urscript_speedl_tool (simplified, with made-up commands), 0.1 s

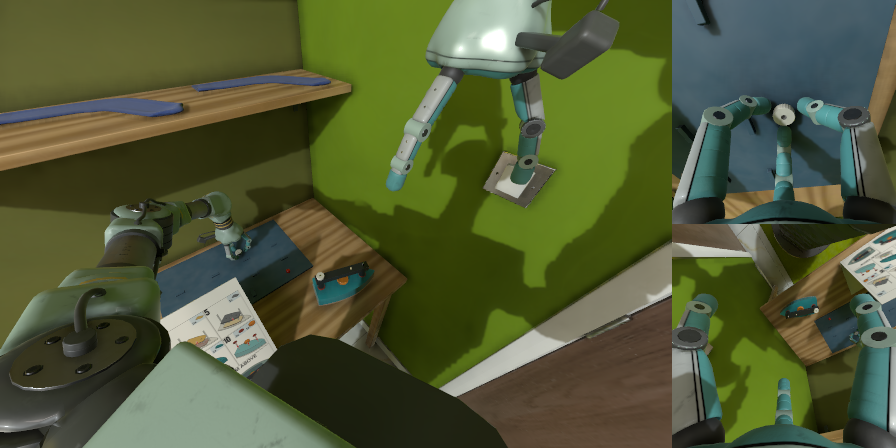R 131 132 251, 0 100 0, -91 0 42, 142, tips 0 -82 147, 71 41 147, -71 41 147. L -386 696 559, 0 100 0, -85 0 53, 34, tips 0 25 146, 22 -13 147, -22 -12 147. Base. Camera 719, 0 70 72, 100 0 0

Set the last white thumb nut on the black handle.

right: speedl(in_tool([0.000, 0.000, 0.000, 0.00, 0.00, 0.00]), a=5)
right: rq_move(0)
right: set_thumb([0.000, 0.000, 0.000])
right: set_index([0.000, 0.000, 0.000])
right: set_middle([0.000, 0.000, 0.000])
left: speedl(in_tool([0.000, 0.000, 0.000, 0.00, 0.00, 0.00]), a=5)
left: rq_move(205)
left: set_thumb([0.000, -0.050, 0.000])
left: set_index([-0.038, 0.035, -0.004])
left: set_middle([0.041, 0.022, 0.000])
set_base([0.000, 0.000, 0.00])
